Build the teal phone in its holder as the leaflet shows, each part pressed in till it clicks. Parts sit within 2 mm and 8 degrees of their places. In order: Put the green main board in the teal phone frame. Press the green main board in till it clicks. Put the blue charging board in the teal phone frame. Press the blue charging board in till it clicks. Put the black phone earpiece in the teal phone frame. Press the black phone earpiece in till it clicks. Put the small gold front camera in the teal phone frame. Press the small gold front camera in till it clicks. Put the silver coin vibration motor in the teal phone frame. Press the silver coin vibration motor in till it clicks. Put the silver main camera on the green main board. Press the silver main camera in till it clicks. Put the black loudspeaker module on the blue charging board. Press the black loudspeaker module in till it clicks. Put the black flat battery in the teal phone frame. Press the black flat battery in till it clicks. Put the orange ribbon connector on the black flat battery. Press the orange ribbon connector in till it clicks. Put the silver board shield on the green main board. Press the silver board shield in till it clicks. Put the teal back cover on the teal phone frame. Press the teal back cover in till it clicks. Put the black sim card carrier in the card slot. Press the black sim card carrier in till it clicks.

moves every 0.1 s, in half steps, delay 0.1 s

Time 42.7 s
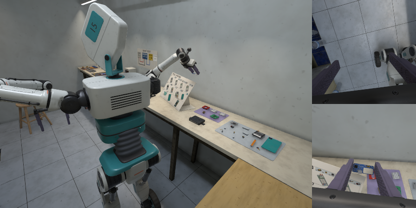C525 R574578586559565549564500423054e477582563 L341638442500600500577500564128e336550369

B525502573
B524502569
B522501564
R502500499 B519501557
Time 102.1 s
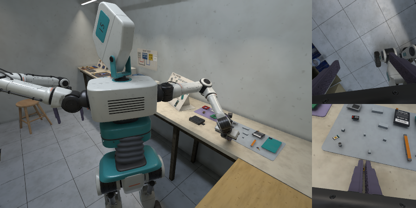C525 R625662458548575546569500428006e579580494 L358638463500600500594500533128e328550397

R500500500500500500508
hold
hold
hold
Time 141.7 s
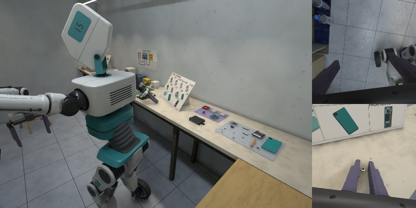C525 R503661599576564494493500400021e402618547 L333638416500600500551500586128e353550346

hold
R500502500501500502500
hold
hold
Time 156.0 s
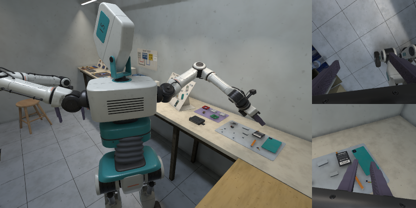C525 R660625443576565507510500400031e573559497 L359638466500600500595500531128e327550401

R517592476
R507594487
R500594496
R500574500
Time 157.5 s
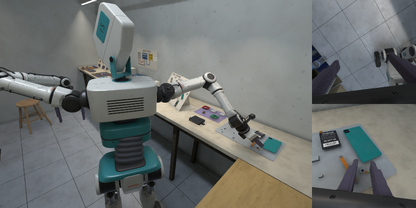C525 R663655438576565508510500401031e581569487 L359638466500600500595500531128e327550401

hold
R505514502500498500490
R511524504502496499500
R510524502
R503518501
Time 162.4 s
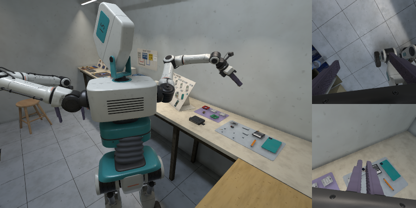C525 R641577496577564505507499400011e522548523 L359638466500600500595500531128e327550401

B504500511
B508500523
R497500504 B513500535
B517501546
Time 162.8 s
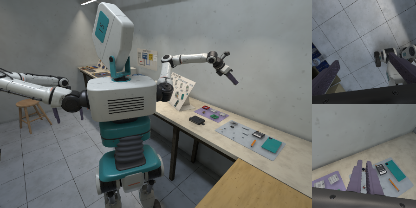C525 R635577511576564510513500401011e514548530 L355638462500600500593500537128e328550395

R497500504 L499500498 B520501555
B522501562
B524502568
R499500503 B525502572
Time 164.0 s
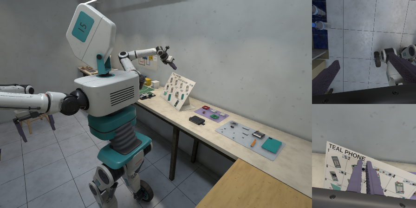C525 R536577619558564551567499425011e426548567 L333638421500600500556500583128e348550350

R502500499 L500500500 B508500524
R504500498 B504500512
R505500497 L500500500
hold
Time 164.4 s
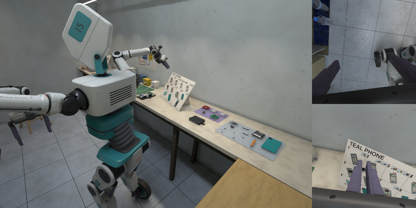C525 R527577625555564554570499429011e419548568 L333638418500600500552500585128e351550348

hold
R498500501
hold
hold
R498502501
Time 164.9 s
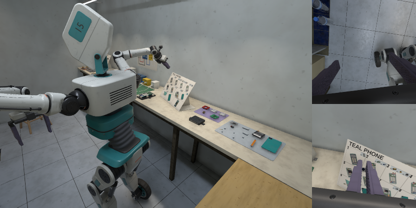C525 R527577624555564554570500429011e419548568 L333638418500600500552500585128e351550348

R484508508
R465516515
R442526527500502500500
R423536534
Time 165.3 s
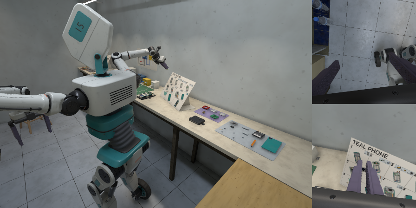C525 R520580628555564553570500428011e413552566 L333638418500600500552500585128e351550348

R418542537
R420546536498502501500
R421550538
R422552537501502502500
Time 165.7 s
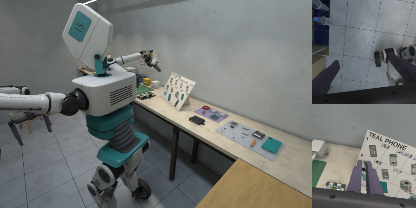C525 R502591637556564552569499427011e403565561 L333638418500600500552500585128e351550348

R423554534
R425558533
R428562534
R431564532498502501500
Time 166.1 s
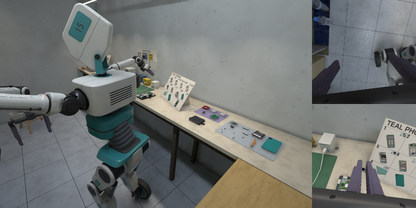C525 R485603644557564552568500427011e397577556 L333638418500600500552500585128e351550348

R432566530
R437570527
R447580524501500502500
R460588518
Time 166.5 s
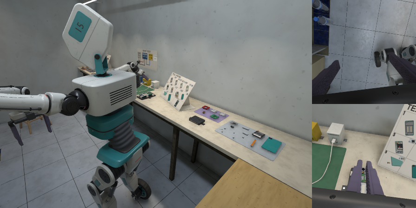C525 R472620651557564551567500425011e395589553 L333638418500600500552500585128e351550348

R474594511500500500500
R489592505
R498574501
R500548500
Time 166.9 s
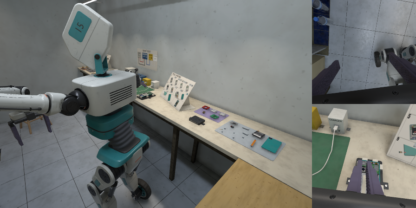C525 R468639652558564551566500425011e396600550 L333638418500600500552500585128e351550348

R500522500
hold
hold
hold
hold
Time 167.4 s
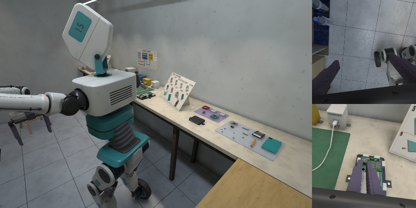C525 R468642652557564551567500425011e397602550 L333638418500600500552500585128e351550348

hold
R502500499
hold
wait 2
R523516520
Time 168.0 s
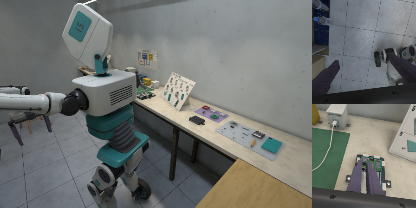C525 R468642652557564551567500425011e397602550 L333638418500600500552500585128e351550348

R547530539
R556538548
R549534545
R529524526
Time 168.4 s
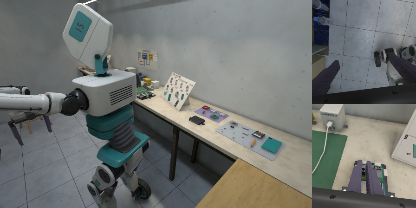C525 R480649661558564551566499425011e407605560 L333638418500600500552500585128e351550348

R508518507
R500514500
R498514501501498502500
R500512500
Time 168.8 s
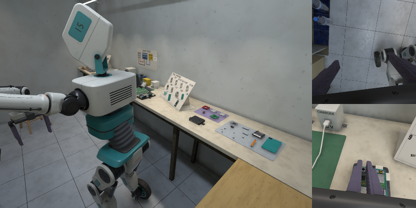C525 R481653662557564551567500426011e408607561 L333638418500600500552500585128e351550348

R500508500
R499506498
R500504500500500500506
hold
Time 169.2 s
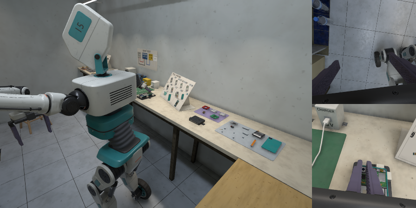C525 R481654662556564552567501426011e408607561 L333638418500600500552500585128e351550348

hold
hold
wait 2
R500492500
R499486498500500500492
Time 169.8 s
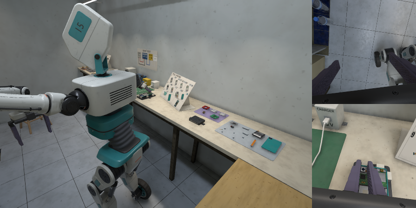C525 R481653662556564552567501426017e408607561 L333638418500600500552500585128e351550348

R496490497
R496498497
R499500498
hold
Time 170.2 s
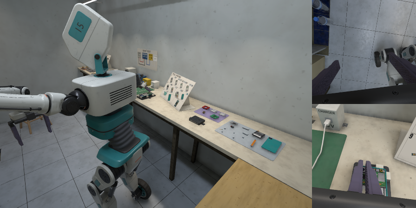C525 R480652662556565552567501426007e407606560 L333638418500600500552500585128e351550348

R500500500500500500493
hold
hold
R500502500
R500504500
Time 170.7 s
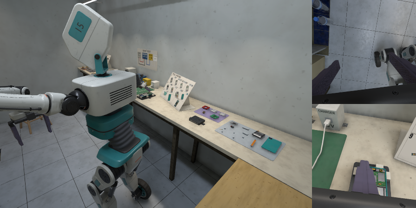C525 R480652662556565552567501426000e407606560 L333638418500600500552500585128e351550348

R500504500
R500504500
R500508500
R499512498
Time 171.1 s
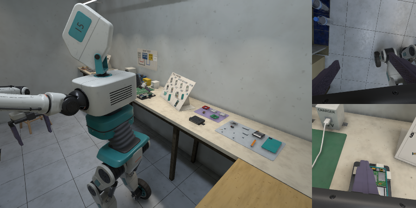C525 R480653662556564552567501426000e408607560 L333638418500600500552500585128e351550348

R499514498
R496518497
R496522497498500501500
R496526497
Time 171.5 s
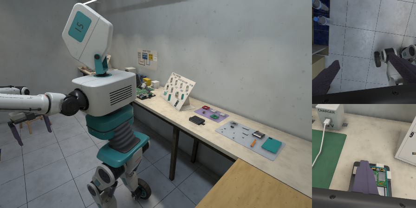C525 R480654662557563553567501426000e408608559 L333638418500600500552500585128e351550348

hold
hold
R497504499
R500480500495500503540
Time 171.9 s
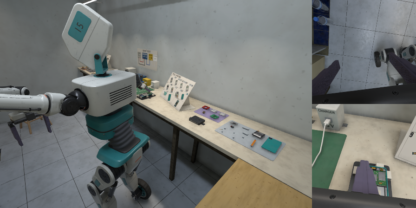C525 R480654661557563552567501426000e407608559 L333638418500600500552500585128e351550348

R502438504498500501540
R503402501500500500540
R499394498498500501540
R504396496500500500540
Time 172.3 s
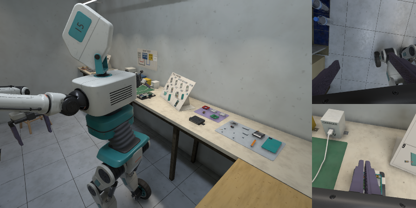C525 R480636662557564552567500426026e405598562 L333638418500600500552500585128e351550348

R517402489500494500519
R529404481500488500500
R537408472500484500500
R541412470500482500500
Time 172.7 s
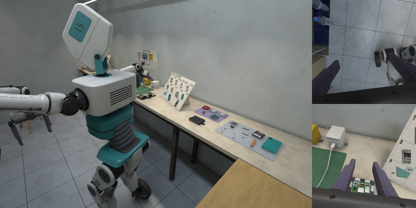C525 R486614657552564556573500432045e403583563 L333638418500600500552500585128e351550348

R545414469500482500500
R546416468499482498500
R547418465499480498500
R547418465500480500500
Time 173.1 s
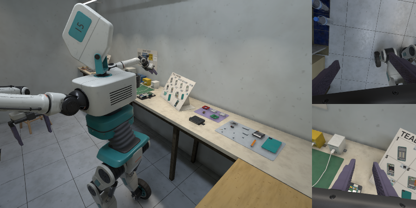C525 R496595650543564563583500444045e406567565 L333638418500600500552500585128e351550348

R549418464500480500500e538420510
R549424464499480498500e545422509
R537442472499484498500
R525464483502490499500
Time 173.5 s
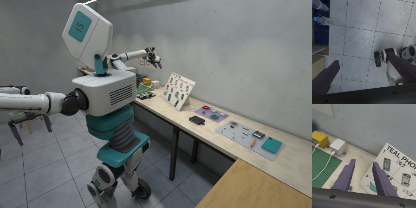C525 R506579642533564569590500456045e415551567 L333638418500600500552500585128e351549348

R512484492
R504494498500498500500
hold
hold
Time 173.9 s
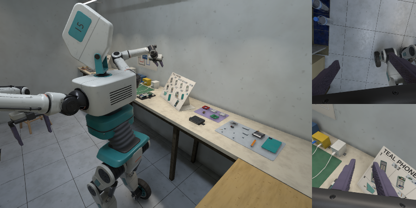C525 R507577641531564570591500459045e417549567 L333638418500600500552500585128e351550348

hold
hold
R498502501
hold
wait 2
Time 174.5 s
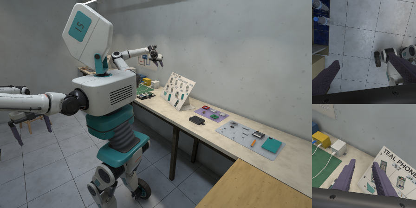C525 R507577642532564570591500459045e417549567 L333638418500600500552500585128e351550348

B499500497
B496500489
B491500477
R504500498 B486500464
L501498502 B482501453
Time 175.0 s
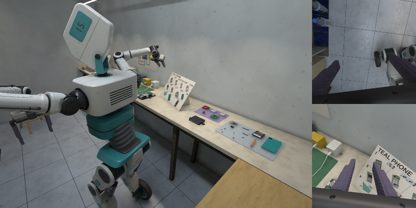C525 R518577636535564568589500454045e428549566 L333638422500600500557500582128e347550352

R504500498 B479501445
B476501437
R502500499500502500500 B474502431
R504500498 L501500502 B473502428
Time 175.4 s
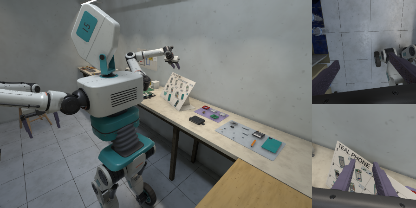C525 R559577612547564561579500439045e459549559 L338638435500600500571500571128e338549365

B472502426
B472502426
B473502429
B475502434
